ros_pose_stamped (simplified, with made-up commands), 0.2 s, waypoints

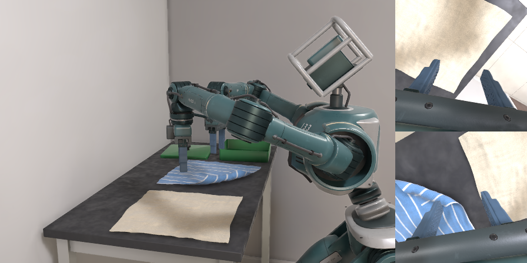R 411 -123 951, 0 0 -100, 27 96 0, 65. L 476 178 975, 0 0 -100, -25 97 0, 69. Base. Camera 239 1268 1300, 17 -96 -20, -99 -17 -1
right_pose: {position: {x: 0.4110, y: -0.1225, z: 0.9513}, orientation: {x: -0.137, y: -0.991, z: 0.000, w: 0.001}}
right_gripper: {position: 0.0652}
left_pose: {position: {x: 0.4756, y: 0.1779, z: 0.9753}, orientation: {x: -0.125, y: 0.992, z: 0.000, w: 0.000}}
left_gripper: {position: 0.0693}
base: {forward: 0.0000, left: 0.0000, turn_left: 0.000}

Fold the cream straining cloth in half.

right_pose: {position: {x: 0.4275, y: -0.1137, z: 0.9452}, orientation: {x: -0.274, y: -0.962, z: 0.000, w: 0.001}}
right_gripper: {position: 0.0417}
left_pose: {position: {x: 0.4840, y: 0.1893, z: 0.9637}, orientation: {x: -0.253, y: 0.968, z: 0.000, w: 0.000}}
left_gripper: {position: 0.0426}
base: {forward: -0.0001, left: -0.0001, turn_left: 0.000}
